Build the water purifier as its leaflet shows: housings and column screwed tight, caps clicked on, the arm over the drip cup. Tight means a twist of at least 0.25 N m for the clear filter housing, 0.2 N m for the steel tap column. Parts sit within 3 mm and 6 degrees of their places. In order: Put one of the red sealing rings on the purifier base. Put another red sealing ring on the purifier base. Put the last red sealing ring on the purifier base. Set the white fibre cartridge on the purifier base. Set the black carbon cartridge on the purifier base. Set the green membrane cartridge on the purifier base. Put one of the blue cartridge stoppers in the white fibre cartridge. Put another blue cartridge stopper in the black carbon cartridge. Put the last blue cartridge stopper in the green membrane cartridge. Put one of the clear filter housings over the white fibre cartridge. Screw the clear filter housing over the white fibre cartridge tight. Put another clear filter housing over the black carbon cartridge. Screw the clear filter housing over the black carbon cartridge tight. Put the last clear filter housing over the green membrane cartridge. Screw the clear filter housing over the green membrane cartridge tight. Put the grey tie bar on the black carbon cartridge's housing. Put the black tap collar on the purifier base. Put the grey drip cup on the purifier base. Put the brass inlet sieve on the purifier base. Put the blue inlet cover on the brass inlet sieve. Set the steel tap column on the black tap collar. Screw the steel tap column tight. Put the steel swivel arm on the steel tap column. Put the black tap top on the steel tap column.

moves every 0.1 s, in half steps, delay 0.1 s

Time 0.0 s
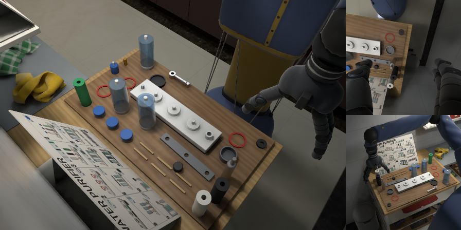C555 R570624332500600500580500440152t500408677i515590678m485590678e497530412

R503498500
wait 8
Rt500501500i500499500m500499500
R503498503t500509500i500491500m500491500e503494503
R501498504t500512500i500488500m500488500e504486507
R502498507500502500500t500511500i500489500m500489500e503482508
R500496508500504500500t500509499i500490499m500490499e500482511
R499496513500504500500t500507499i500489499m500489499e499484513
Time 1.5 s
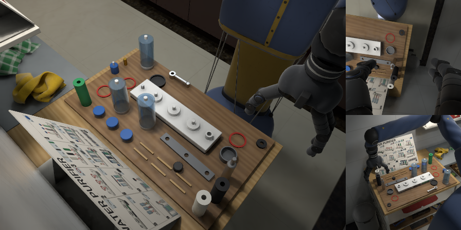C555 R570624333500600500579500439134t500421677i515577679m485577679e498526414

R499498516500504500500t500506500i500489500m500489500e496486513
R499498513500506500500t500506500i500488500m500488500e497484511
R499498513500506500500t500507500i500488500m500488500e499482513
R500498514500504500500t500508500i500488500m500488500e499484513
R500498514500504500500t500508500i500488500m500488500e499484513
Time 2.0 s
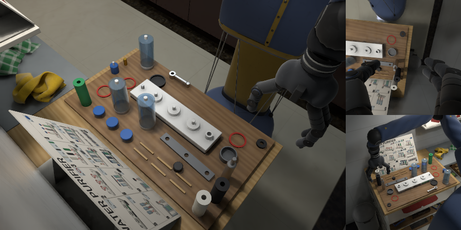C555 R569624336500600500576501435106t500431677i515560678m485560678e498520418

R499496513500506500500t500509500i500488499m500488499e499484513
R497498514500506500500t500509500i500488494m500488494e499486513
R499498513500504500500t500509500i500488489m500488489e499486513
R499498513500504500500t500509500i500494493m500494493e500484514
R500498514500504500500t500510499i500496492m500496492e500484514
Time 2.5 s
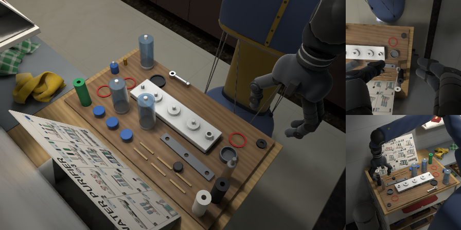C555 R568624340500600500573500432074t500444677i515540670m485540670e498515423

R500498514500506500500t500512492i500496493m500496493e499486513
R499496513t500512487e494492509
R499498513500504500500t500510490i500499500m500499500e492500506
R499500513500506500500t500507499i500496498m500496498
R499498513500506500500t500497503i500500499m500500499
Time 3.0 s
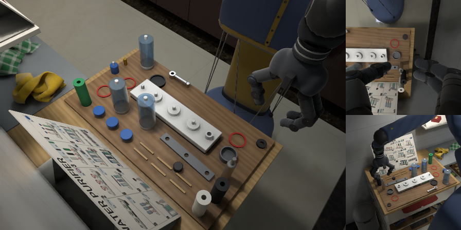C555 R567624343500600500570500429052t500461665i515536664m485536664e497513426

R500496514500504500500t500500498
R500498514500504500500t500503495i500499499m500499499
R500498514500504500500t500511494i500494498m500494498
R499498513500506500500t500500496i500501500m500501500
R499498513i500503501m500503501
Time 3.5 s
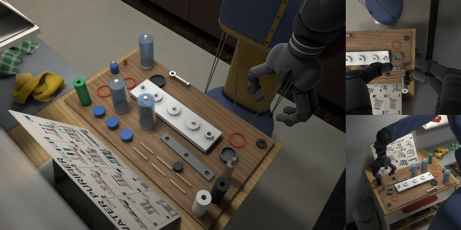C555 R566624347500600500567500426042t500467662i515532661m485532661e493513428

R500498514501504501500
R500498514501506501500
R499498513500506500500
R499500513500504500500
R499504513500504500500
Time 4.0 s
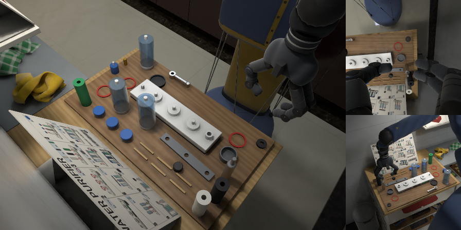C555 R565624350500600500563500422051t500462661i515536662m485536662e491513429

R500520514500504500500
R500542514500506500500e483524489
R499576513e481542476
R499602513500504500500e478560468
R500616514500506500500e477572464
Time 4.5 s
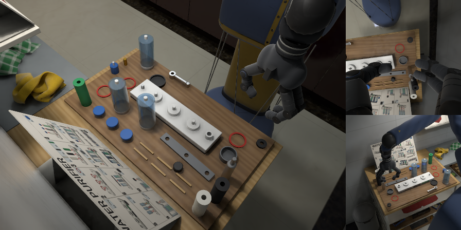C555 R563637354500600500560500420051t500462661i515536662m485536662e486522425

R500618514500506500500e477574464
R500618514500504500500e481576462
R500618514500504500500e484576465
R500610514497504500500e485574469
R499596513497504500500e488566475
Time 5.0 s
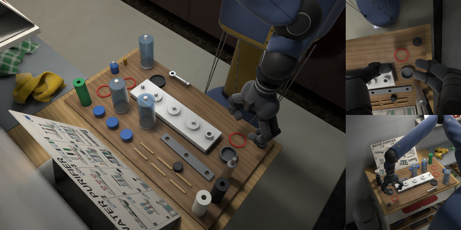C555 R563670357500600501556501417051t500462661i515536662m485536662e482541415

R500562508e486556483
R501530504500502500500e484546490
R501508501e490526496
R501502501
hold
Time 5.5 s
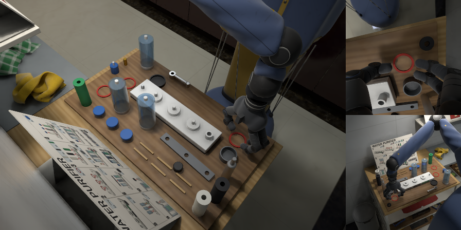C555 R562682359500600500554500416051t500462661i515536662m485536662e480550413

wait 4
R504496501
hold
hold
R503498500
hold
R503500500
R503510500
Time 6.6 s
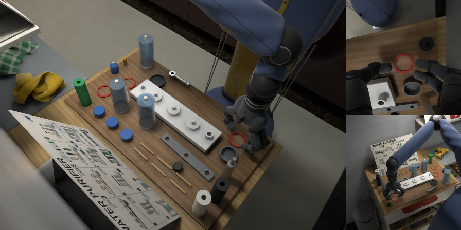C555 R562682359500600500554500416051t500462661i515536662m485536662e480550413

R503522500
R503524500
R503518500
R501508501
hold
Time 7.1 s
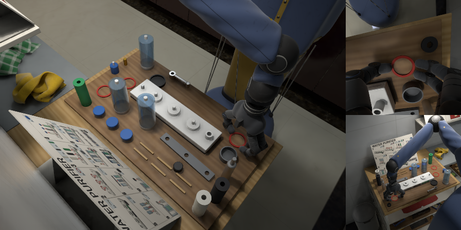C555 R563687358500600500554500416051t500462660i515536662m485536662e480554411

R501502501t500501500
hold
R501500501i500500501m500500501
Rt500504498i500496498m500496498
Rt500505498i500495498m500495498
hold
Rt500499500i500501500m500501500
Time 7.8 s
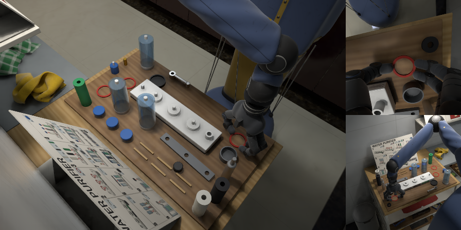C555 R562687358500600500554500416043t500467659i515533660m485533660e480554411

Rt500499500i500501500m500501500
Rt500504499i500495499m500495499
R503498500
R503500500
hold
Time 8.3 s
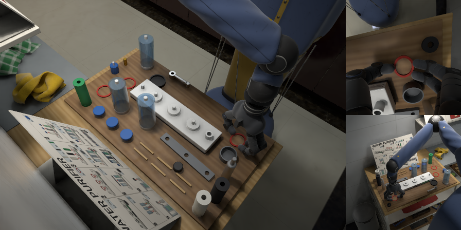C555 R563687358500600500554500416036t500470658i515529660m485529660e480554411

R503500500t500502500
R503500500
R503502500
Rt500501500
hold
R501500501t500500501
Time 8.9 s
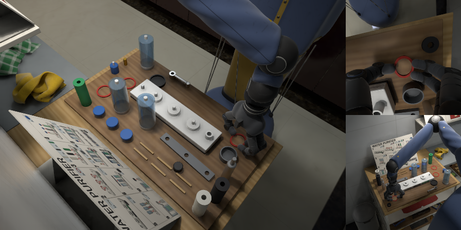C555 R563687358500600500554500416034t500471658i515528659m485528659e480554411

hold
Ri500500501m500500501
Rt500499500i500501501m500501501
hold
R503498500
R503492500
R501486501
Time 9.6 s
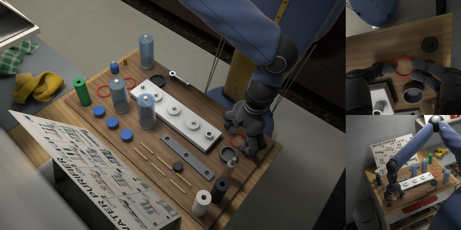C555 R563687358500600500554500416035t500471658i515528660m485528660e480554411

R501480501
R501476501
R499472501i500500501m500500501
R489468503500504500500
R459448511500514500500e465468542
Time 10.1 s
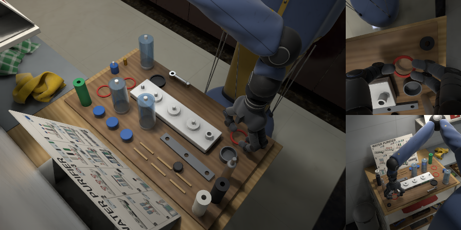C555 R561680359500600500553500415035t500470659i515527660m485527660e478550414

R425426520500526500500t500501500e447456566
R397430526500534500500e428466583
R386456529501536501500e421486585
R387488527503536500500e426506576
R401508524501534501500e437516562
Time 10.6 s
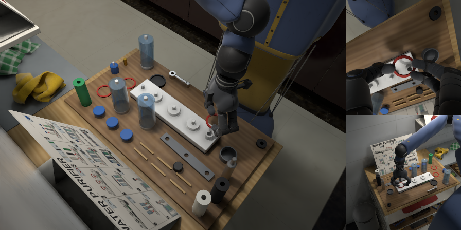C555 R534667365500600500526500403035t500470659i515528660m485528660e460543435

R434516517501524501500e460516539
R468514510501512501500e480512517
R492510503e492512503
R500508500
R501506501
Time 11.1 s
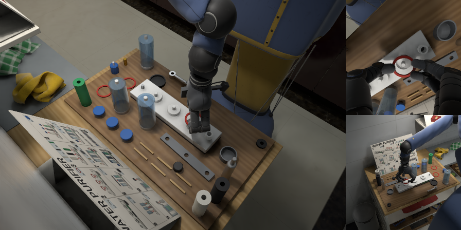C555 R524671368500600500514500401035t500470659i515528660m485528660e454546441

R501504501
hold
hold
hold
R504504504494500500500
R506508508487500499500
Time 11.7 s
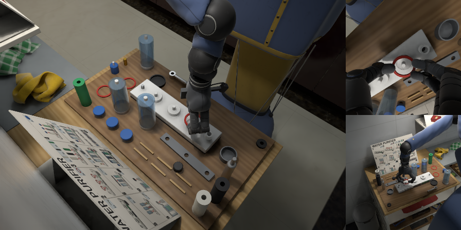C555 R524672368500600500515500401035t500470659i515528661m485528661e453547441

R504512510484500499500
R502514507487500499500
R503514503490500499500
R504512501493500499500
R503508500
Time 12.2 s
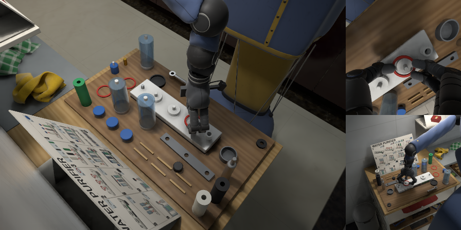C555 R525676369501599489515489402035t500470659i515528661m485528661e448552445

R501504499
R503504497
R504504496
R504504493503500500500
R504504493506500500500
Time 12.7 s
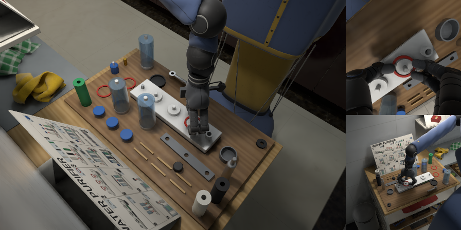C555 R525677368501599488514488402036t500470659i515528660m485528660e448552445

R504504496510500501500t500499501i500502501m500502501
R504502499511500503500t500495502i500507503m500507503
R503500497513500501500t500492504i500510505m500510505
R501500499513500501500t500492503i500510504m500510504
Rt500492502i500505502m500505502e514494486
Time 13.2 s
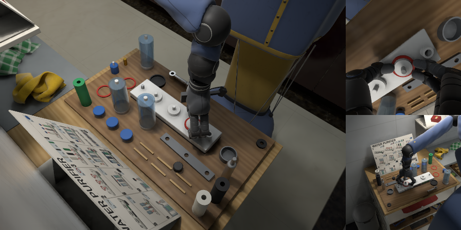C555 R525678367501600497514497401045t500467660i515535664m485535664e453552439

Rt500492502
R503496506501500501500t500491502i500502501m500502501
R503494506
R503492506t500490501
R503492506
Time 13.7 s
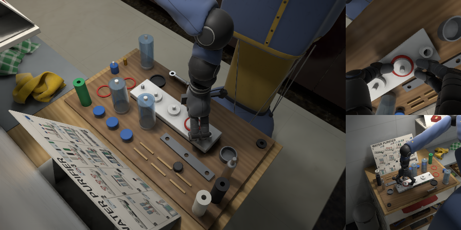C555 R525678367500600499514499401050t500466661i515538665m485538665e454551438

R502492507t500490500
Rt500490500
hold
Rt500490501
Rt500491502
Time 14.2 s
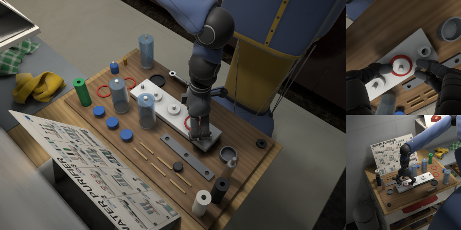C555 R525677367500600499514499401052t500464658i515538665m485538665e454550439

R502498507t500490503
R502506507
R502516507
R503518506
R502516507t500491504i500500501m500500501
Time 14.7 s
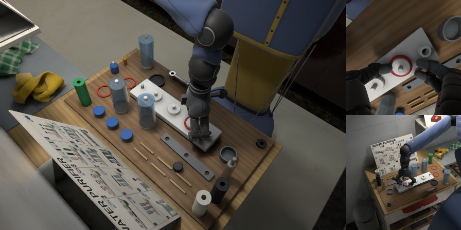C555 R525678367500600499514499401053t500463659i515538664m485538664e453552438

R502512507
R502508507t500490505i500502504m500502504
Rt500486510i500504509m500503509
Rt500487510i500504510m500504510
Rt500489509i500506510m500506510
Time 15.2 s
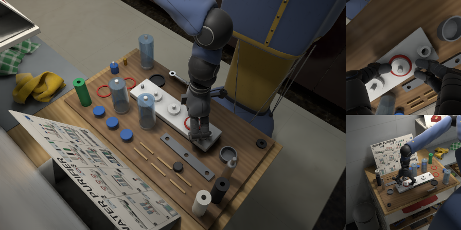C555 R525678367500600497514498401052t500462663i515536667m485536667e453551439

R500514508t500490505i500512509m500512509
R500516508t500491503i500514508m500514508
R501516504t500498499i500515506m500514506
R501514501t500502501i500515505m500514505
R501512499t500501503i500515503m500514503
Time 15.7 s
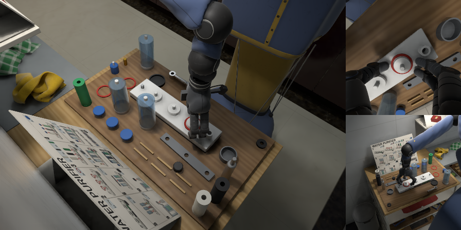C555 R525676368500600496514496401062t500454668i515539675m485539675e452551441

R503512497i500515502m500515502
R503510497
R503508500t500501501m500512500
Ri500508500
R501506501m500506500
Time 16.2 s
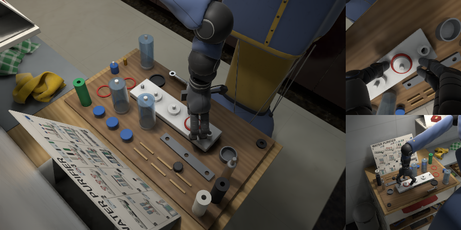C555 R525675368500600497514497401071t500455672i515548676m485550676e452550440

Ri500505499m500502499
Ri500503499m500499499
Ri500501499m500497499
Ri500499499m500496499
Ri500498499m500494499
